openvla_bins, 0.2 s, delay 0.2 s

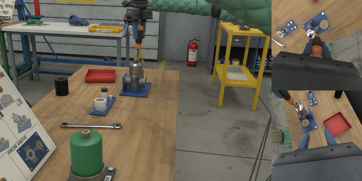R -24 -286 1406, -21 92 -32, -96 -12 26, 50. L 15 -242 1213, -3 93 36, 80 -20 57, 29. Camera 467, 2 -93 -36

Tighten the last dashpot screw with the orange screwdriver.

128 128 128 128 128 128 116 127 130 128 128 161 141 0
